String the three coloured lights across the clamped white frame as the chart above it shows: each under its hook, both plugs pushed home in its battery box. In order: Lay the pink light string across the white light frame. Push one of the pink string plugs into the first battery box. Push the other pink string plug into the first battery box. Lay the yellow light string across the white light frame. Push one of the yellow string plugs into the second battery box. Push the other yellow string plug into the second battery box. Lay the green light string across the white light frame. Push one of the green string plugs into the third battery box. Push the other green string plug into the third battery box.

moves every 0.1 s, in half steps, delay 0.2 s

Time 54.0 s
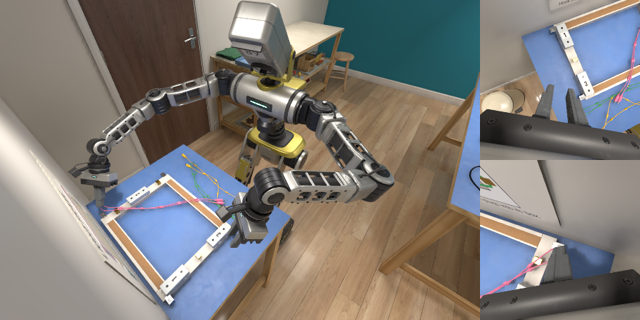C546 R365671359492581442401501515000e409616450 L491638313461591490476500597022e579608339

hold
hold
hold
hold
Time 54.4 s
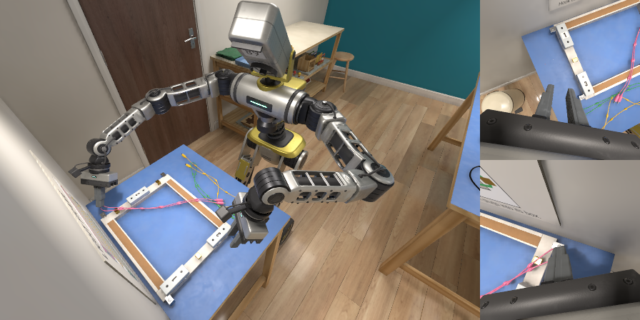C546 R365671359492581442401501515000e409616450 L491638313461591490476500597022e579608339

hold
hold
hold
hold
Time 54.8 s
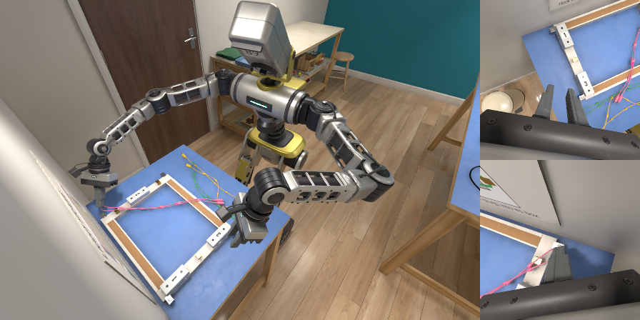C546 R365671359492581442401501515000e409616450 L491638313461591490476500597022e579608339

hold
hold
hold
hold
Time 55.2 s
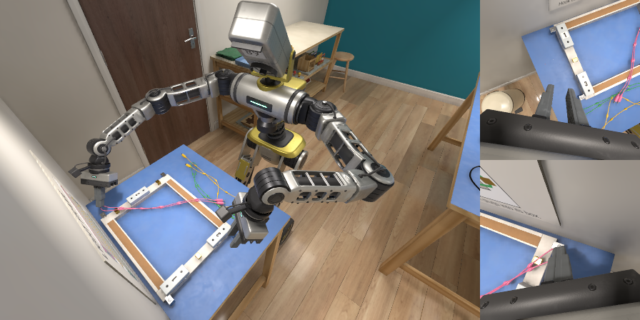C546 R365671359492581442401501515000e409616450 L491638313461591490476500597022e579608339

hold
hold
hold
R507502504 L495504514501502493500
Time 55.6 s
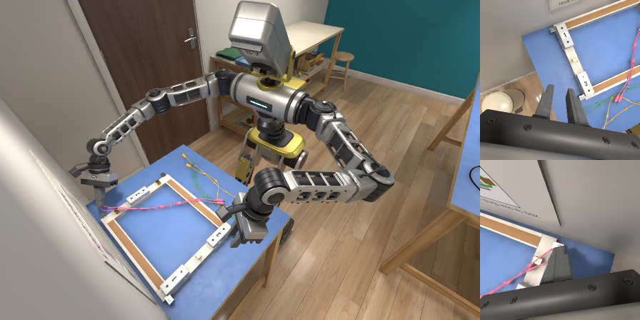C546 R365671359492581442401501515000e409616450 L491638313461591490476500597022e579608339

R516504506 L488512532500506484500
R522506508 L478520558501510474500
R525510508 L473528577502512464500
R519520506 L466536590500514457500
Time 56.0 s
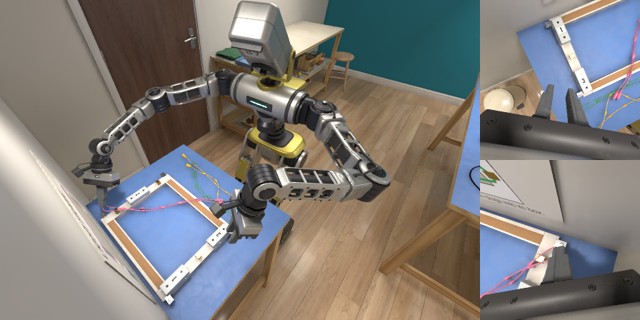C546 R367672360492581442401500515000e408615452 L489640317468594491478502598022e576608338

R507528504 L465542594501516453500
R503528500500502500500 L465546594503516454500
R501518496503510500500 L466548593503516457500e388488524
R495508488506528500500e508484475 L468552591503516457500e389476536
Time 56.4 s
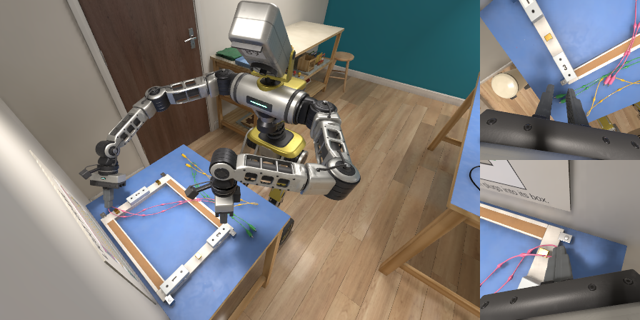C546 R370676361491581442401500515000e407616456 L482648337498600494491506599022e557606338

R490502481508546497500 L468552589503516457497e387472547
R493498478511558496500 L469554587503516457500e381474563
R503502481511560496500 L469558584502516459500e382492577
R514498481507546498500 L470556580500514463500e391510585
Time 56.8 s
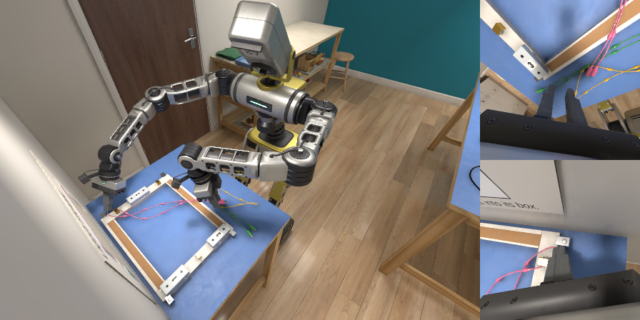C546 R369678358479584449408501539000e409614451 L475660356529595494504505600019e533602346

R520500483504530498500 L474552573502512467500e405528587
R522502484504514498500 L479540554503510476500
R518500486 L487528533500506484500
R509500492 L494514516
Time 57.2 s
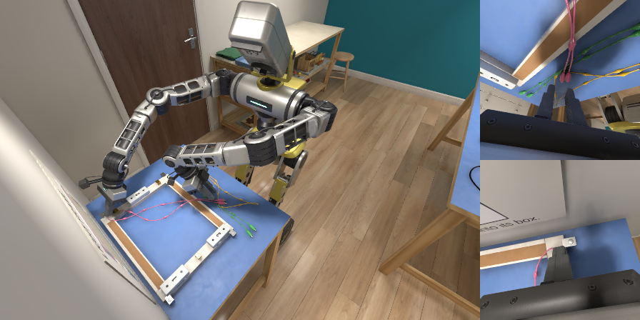C546 R372678354467586462423500564000e414610441 L469671373554584491515501599019e510604363

R504500498
hold
hold
L499506492502494513497
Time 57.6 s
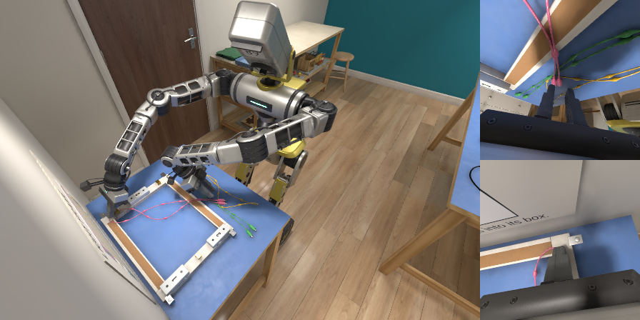C546 R374678353467587462424499564000e415610438 L468674376557581490517500599019e504608370

L499514483503486524494
L499520477505482531500
L497522479504482532500
L499522486501486523500
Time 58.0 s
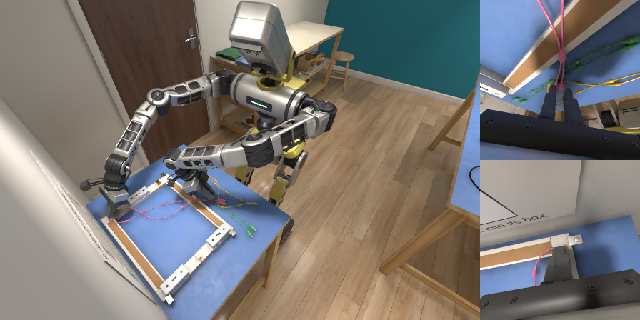C546 R374678353467587462423499564000e415610439 L468676374548588495510501599013e508607365

L500520494502494510500
L500518500
L500514500
L500508500
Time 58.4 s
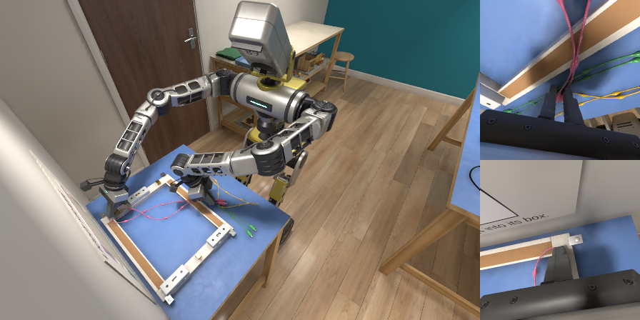C546 R374678353468587462423499564000e415610439 L467680371536593500503499600013e515607358

L500502500500500500487
L500500500
hold
hold
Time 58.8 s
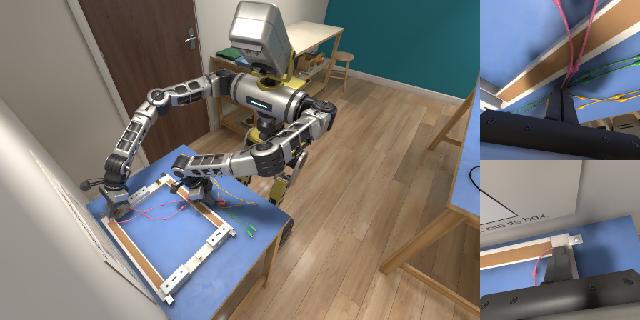C546 R374678353468587462423499564000e415610439 L467682371536593500503499600000e515608358

hold
hold
L502496507
L507494514
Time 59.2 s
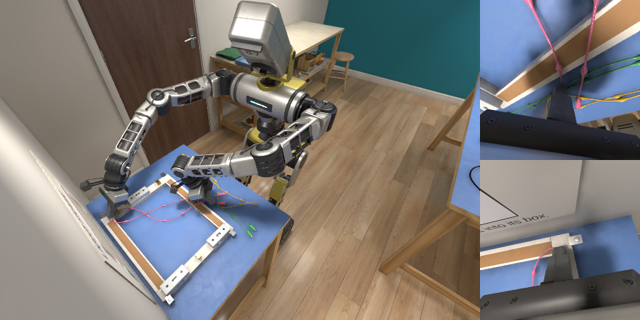C546 R374678353468587462423499564000e415610439 L467682371536593500503499600000e515608358

L507498517
L507502517500500500513
L504504511
hold
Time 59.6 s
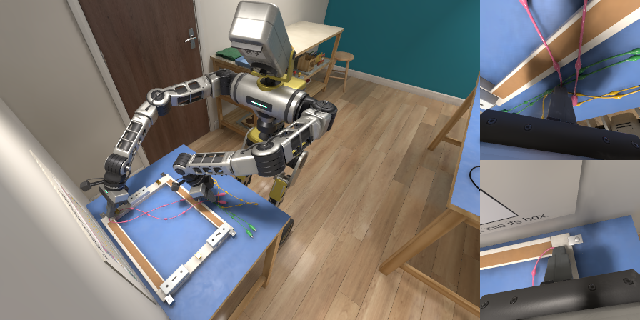C546 R374678353468587462423499564000e415610439 L469681374536593500503500600000e515607357

hold
L500498500
L502488501
L503476500500500500506
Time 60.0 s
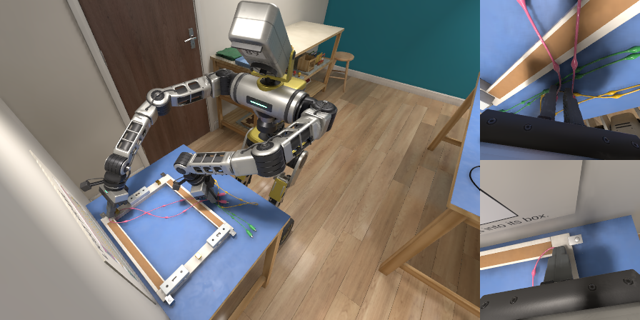C546 R374678353468587462423499564000e415610439 L469681375536593499503500600013e515607357

L510462498498500496500
L518456497498498493500
L523470499499498492500
L520488499
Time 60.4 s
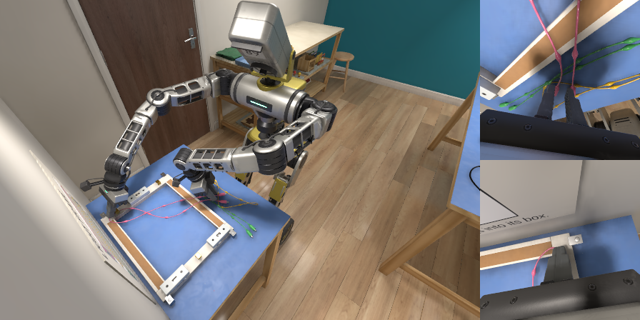C546 R374678353468587462423499564000e415610439 L470675375537593499503500600019e516605357

L511498499501500496500
L504500498500500497500
L500500500
hold
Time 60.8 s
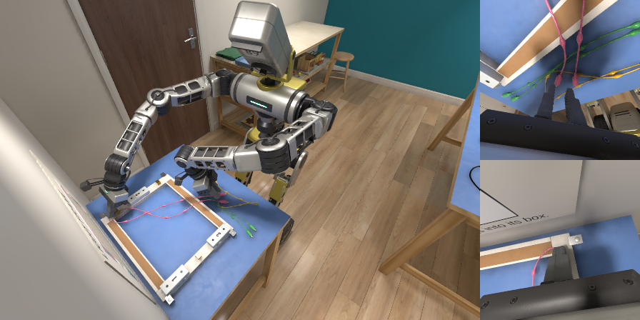C546 R374678353468587462423499564000e415610439 L474673374541591499502500600019e518602355

L502502501
L510514498500504500500
L517528496500508497500
L517536496500508497500
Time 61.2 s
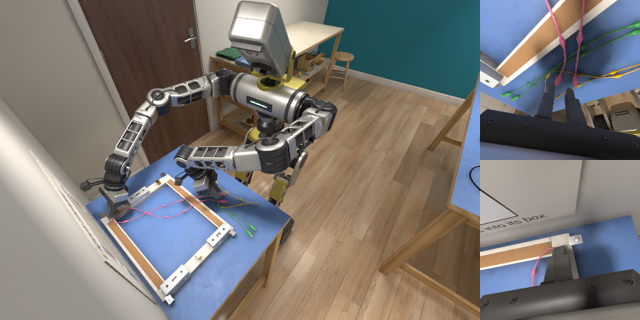C546 R374678353468587462423499564000e415610439 L474673374541591499502500600019e518602356

L514538496500506497500
L510534498
L507526501
L503512500
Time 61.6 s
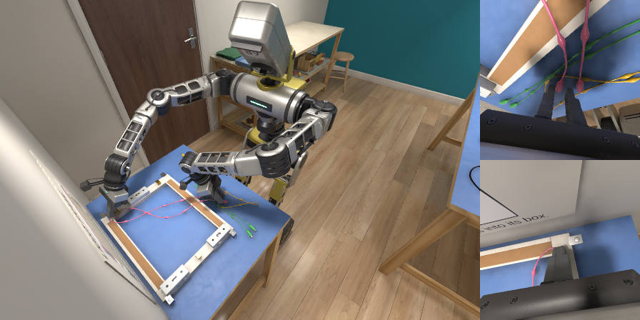C546 R374678353468587462423499564000e415610439 L477681373543590497507500600019e518606355

L501504498500500500481
hold
hold
hold
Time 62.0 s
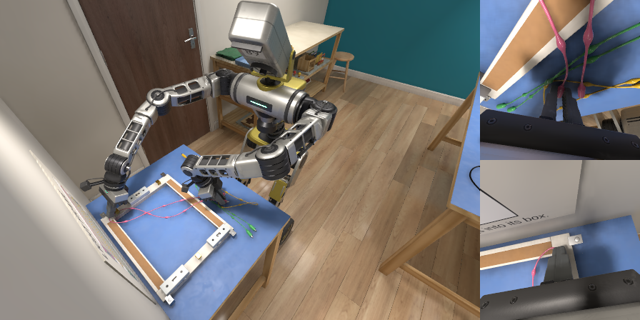C546 R374678353468587462423499564000e415610439 L478683373543590497507500600010e518607355

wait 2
L500496500
L500480500
L498462499500500503500
L492446482498498511500
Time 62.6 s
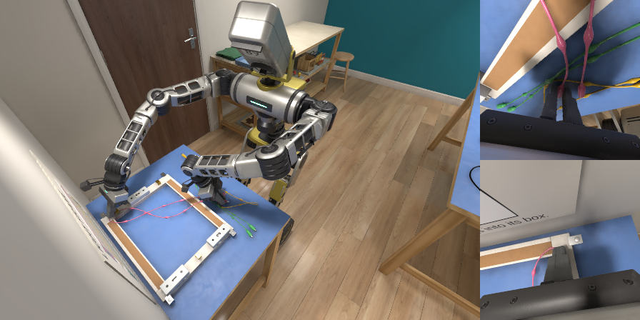C546 R374678353468587462423499564000e415610439 L478682373543590497507500600010e519607355

L485440460494492522500
L468450427491486537500
L458466399488482553500e570466463
L451476386487480560500
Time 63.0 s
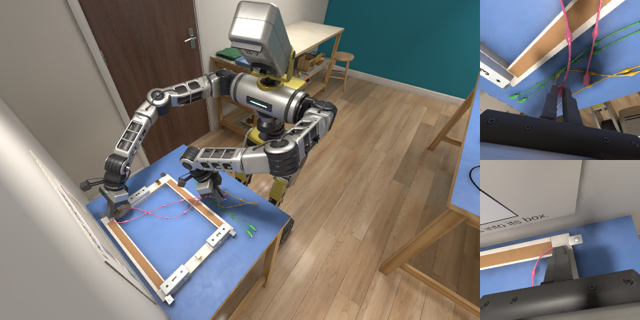C546 R374678353468587462423499564000e415610439 L475671368532595495503504600010e523600352

L451480383486480562500
L450484381484480563500
L451486380485478566500
L451490380485478566500
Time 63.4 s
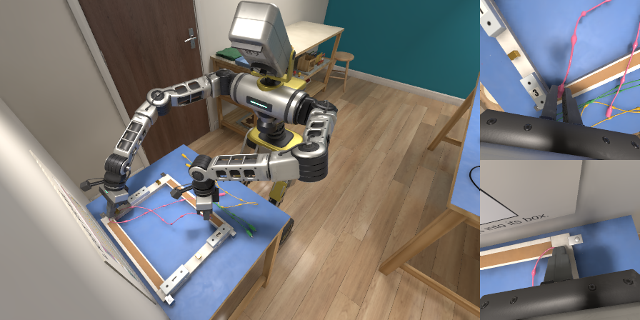C546 R374678353468587462423499564000e415610439 L465666343490599487485511598010e539596344

L452492378486478565500
L452498378484478563500
L454502380484478563500e519552493
L456506390487482558500e500560500
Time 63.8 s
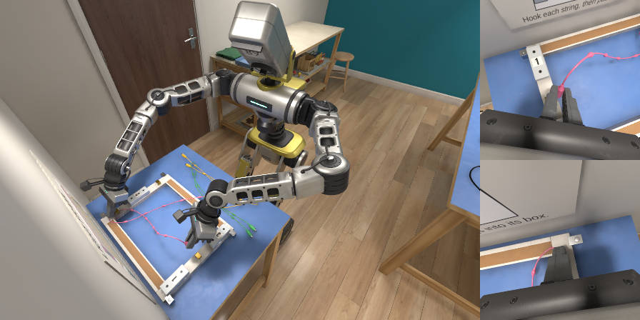C546 R374678353468587462423499564000e415610439 L455663317449582473464509593010e552602339

L460512406488486548500e485564505
L468516440492490530500
L477516472
L487512491
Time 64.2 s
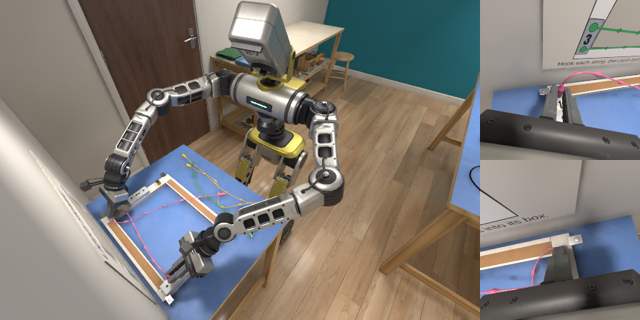C546 R374678353467587462423499564000e415610439 L446665295427555459451501587010e553614339

hold
hold
hold
hold
L498512506499500504500
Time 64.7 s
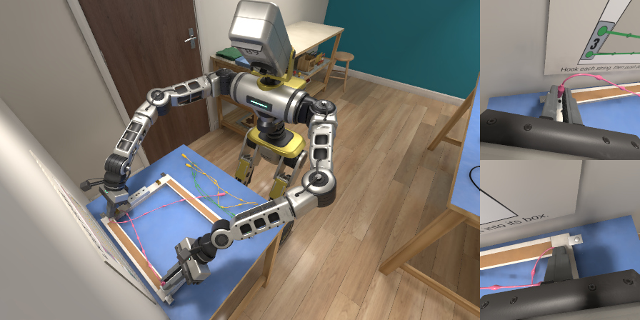C546 R374678353468587462423499564000e415609438 L443666293426552457450500587010e549617340

L496522510498500506500
L496528507
L497528503499500502500
L499528502
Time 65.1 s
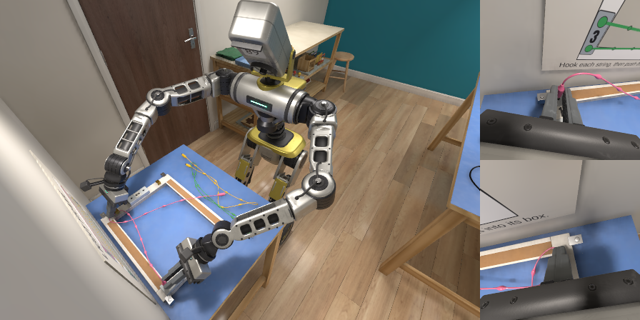C546 R374678353468587462423499564000e415609439 L443669294425550457450500587010e550621341

L502538501
L502542501
L502546501
L502540501
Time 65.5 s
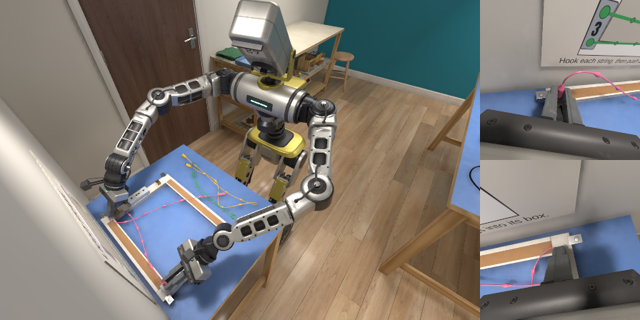C546 R374678353467587462423499564000e415609439 L443673295424548456450500587010e550625342

R498504496 L502536501
L502522501
L502506501
L502502501
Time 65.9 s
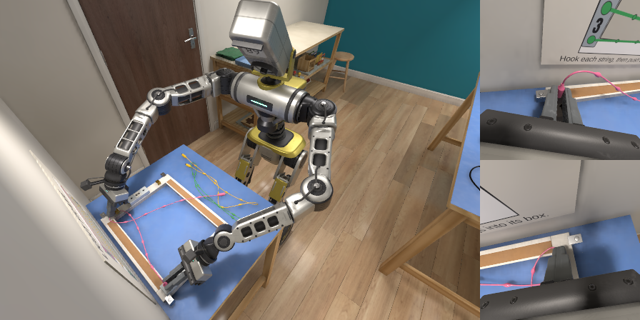C546 R374678353467587462423499564000e415609438 L443673295423547456450500587010e550628342

hold
hold
L502502501501500498512
hold
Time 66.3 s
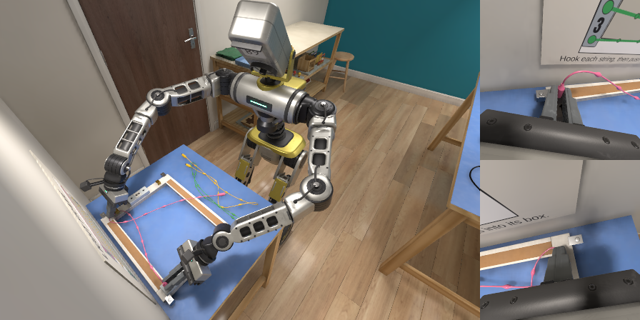C546 R374678353468587462423499564000e415610438 L442673294425549457450500587010e549625341

hold
hold
L500498503
L508492507e512492495
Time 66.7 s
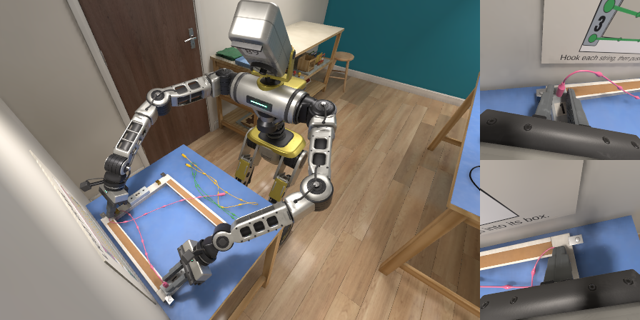C546 R374678353468587462423499564000e415609438 L443673295425550457450500587022e549625341

L518486513501500498500e524486491
L529478531504502490500e535472488
L535474554509504481500e536454486
L535480581515504468500e518438489
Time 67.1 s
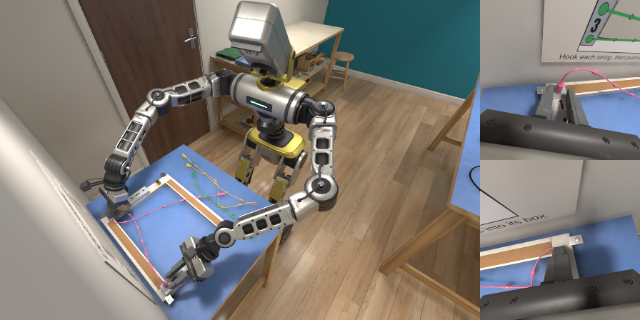C546 R374678353468587462423499564000e415610438 L445671297425551457450500587022e552624340

L532486600520506456500
L532494613522508448500
L532500621524508442500
L532504624526508440500
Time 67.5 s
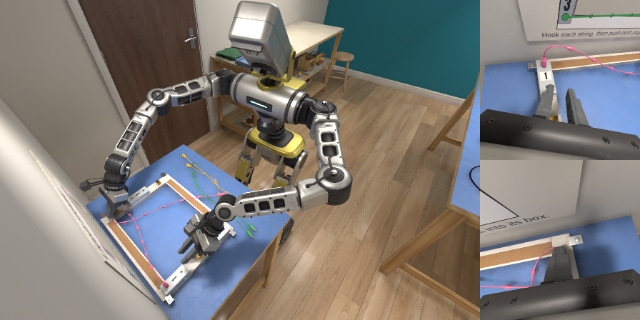C546 R374678353468587462423499564000e415610438 L453667315440572467454502589022e556612338

L532504624527508441500
L534508622526508443500e431476522
L535510621526508443497e422482528
L535514621526508440500
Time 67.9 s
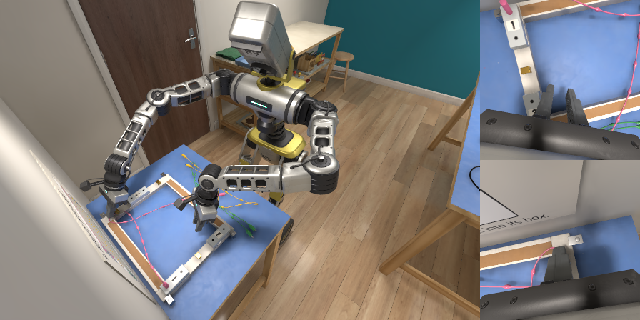C546 R374678353468587462423499564000e415610438 L460667341474595485460504592022e546603340

L533514620526508443500
L532516616523508446500
L530516603521506452500
L522512578516504464500
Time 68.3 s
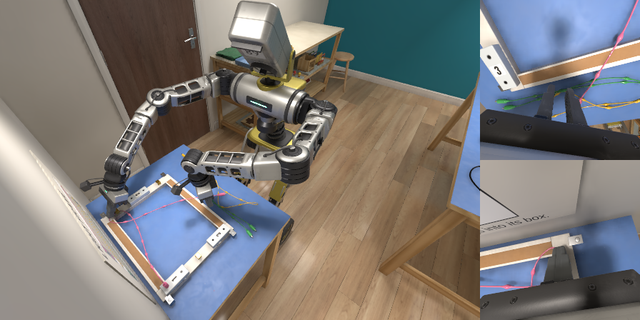C546 R374678353467587462423499564000e415610438 L467670366515599503467502594019e530602347

L515508550511502475500
L506504524506502487500
hold
L500500500
